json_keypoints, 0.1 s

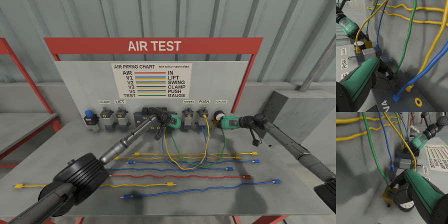R 664 -338 933, 76 0 -65, -1 100 -1, 0, tips 15 37 123, 17 59 126, 6 45 63, -10 43 56, -22 42 51. L 666 -24 933, 71 18 -68, 2 96 27, 0, tips 21 -37 124, 16 -59 125, 6 -45 62, -10 -43 56, -22 -42 51. Base. Head 0 30. Camera 108 -1 1396, 84 0 -54, 0 -100 0
{"right": {"points": [572.6, -338.2, 1011.4, 663.8, -348.1, 933.4, 663.5, -328.1, 933.1], "thumb": [15.0, 37.2, 123.3], "index": [17.0, 58.9, 126.2], "middle": [6.4, 44.8, 62.6], "ring": [-9.7, 43.0, 55.9], "little": [-21.7, 41.6, 51.0]}, "left": {"points": [580.5, -44.9, 1014.5, 666.0, -14.2, 935.5, 665.6, -33.4, 930.1], "thumb": [20.5, -36.8, 123.6], "index": [16.1, -58.8, 125.3], "middle": [6.2, -44.8, 62.4], "ring": [-9.8, -42.9, 55.7], "little": [-21.8, -42.1, 50.8]}, "base": [0.0, 0.0, 0.000], "head": [-0.002, 0.520]}

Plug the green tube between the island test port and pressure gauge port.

{"right": {"points": [586.8, -338.1, 1010.8, 678.8, -348.3, 933.8, 678.6, -328.3, 933.6], "thumb": [18.5, 66.1, 109.3], "index": [21.8, 26.6, 109.5], "middle": [6.3, 44.9, 62.3], "ring": [-9.8, 43.3, 55.8], "little": [-21.0, 40.7, 51.8]}, "left": {"points": [590.4, -42.1, 1012.4, 676.3, -10.9, 934.0, 676.0, -30.1, 928.6], "thumb": [18.7, -65.3, 110.6], "index": [21.8, -29.0, 110.2], "middle": [6.0, -44.4, 63.0], "ring": [-9.9, -43.0, 55.3], "little": [-21.1, -41.2, 51.6]}, "base": [-0.1, 0.0, 0.000], "head": [0.001, 0.518]}
